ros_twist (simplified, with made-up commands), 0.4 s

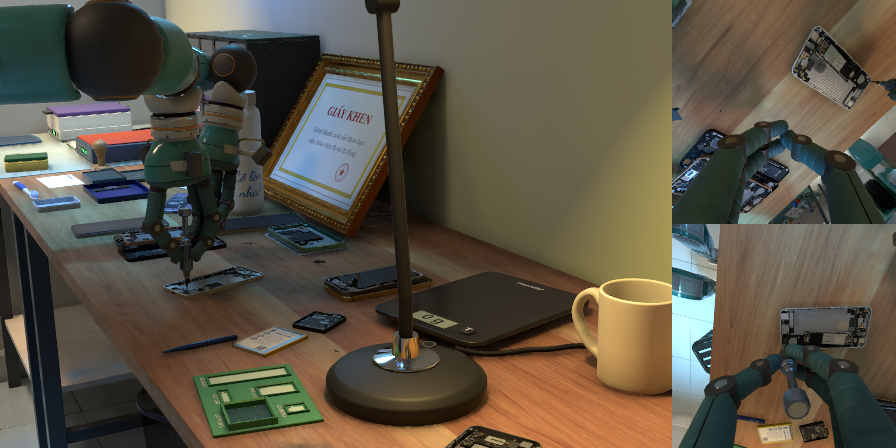R 504 -124 66, 0 -1 -100, 95 30 0, 4, tips 0 -11 145, 12 9 146, -12 12 146. L 581 20 56, -28 -12 -95, -70 -65 29, 0, tips 0 4 144, 12 -4 146, -12 -5 146. Base. Camera 172 -1256 391, 43 87 -25, 90 -45 -2

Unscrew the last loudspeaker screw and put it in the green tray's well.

right_twist: {linear: {x: 0.000, y: -0.001, z: -0.007}, angular: {x: 0.00, y: 0.00, z: 0.00}}
right_gripper: {position: 0.000}
right_thumb: {thumb_x: 0.000, thumb_y: 0.000, thumb_z: 0.000}
right_index: {index_x: 0.000, index_y: 0.000, index_z: 0.000}
right_middle: {middle_x: 0.000, middle_y: 0.000, middle_z: 0.000}
left_twist: {linear: {x: 0.000, y: 0.000, z: 0.000}, angular: {x: 0.00, y: 0.00, z: 0.00}}
left_gripper: {position: 0.000}
left_thumb: {thumb_x: 0.000, thumb_y: 0.000, thumb_z: 0.000}
left_index: {index_x: 0.000, index_y: 0.000, index_z: 0.000}
left_middle: {middle_x: 0.000, middle_y: 0.000, middle_z: 0.000}
cmd_vel: {linear: {x: 0.000, y: 0.000}, angular: {z: 0.000}}
